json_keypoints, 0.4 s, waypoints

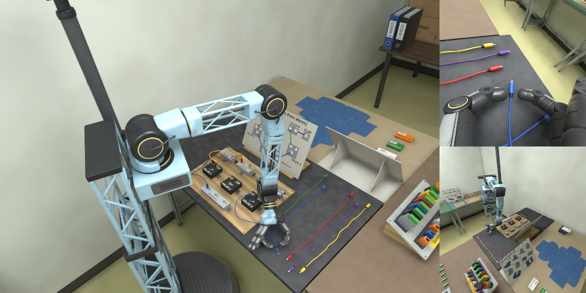R 474 -216 22, -19 -75 -64, -98 11 16, 17, tips 0 -21 158, 30 123 159, 0 19 160, -30 123 158. Camera 100 -960 1393, 17 74 -66, 94 -32 -11
{"arm": {"points": [496.8, -126.0, 98.2, 492.6, -217.6, 18.6, 456.4, -213.5, 24.4], "thumb": [0.0, -21.4, 157.8], "index": [30.3, 122.7, 158.8], "middle": [0.0, 18.8, 160.3], "ring": [-30.3, 123.3, 158.4]}}

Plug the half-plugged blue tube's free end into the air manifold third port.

{"arm": {"points": [495.2, -133.6, 91.6, 491.5, -225.3, 12.1, 455.4, -221.2, 17.5], "thumb": [0.0, -21.2, 157.4], "index": [30.3, 124.8, 156.8], "middle": [0.0, 19.0, 160.4], "ring": [-30.3, 125.3, 156.6]}}
